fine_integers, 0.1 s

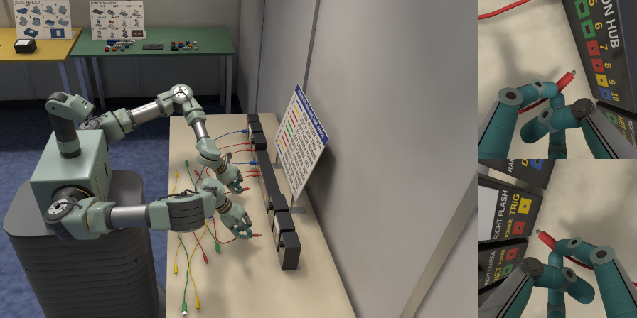R 604 -114 68, 59 -12 -80, -78 14 -60, 13, tips 0 29 101, 8 1 144, -7 2 144. L 605 136 66, 56 11 -82, 81 14 57, 14, tips 0 -29 103, 7 -4 144, -7 -4 145. Base. Camera 402 -1050 1127, 13 79 -60, 99 -13 4
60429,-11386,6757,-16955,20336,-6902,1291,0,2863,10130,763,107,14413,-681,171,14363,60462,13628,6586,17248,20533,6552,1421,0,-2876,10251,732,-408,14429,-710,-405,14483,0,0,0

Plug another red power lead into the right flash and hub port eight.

62757,-9580,5849,-18131,19035,-6321,0,0,2854,10137,-175,68,13990,320,-11,13838,63075,12540,5642,18674,18958,5855,6,0,-2841,10191,-275,-122,13838,213,-383,14066,-1,-21,0
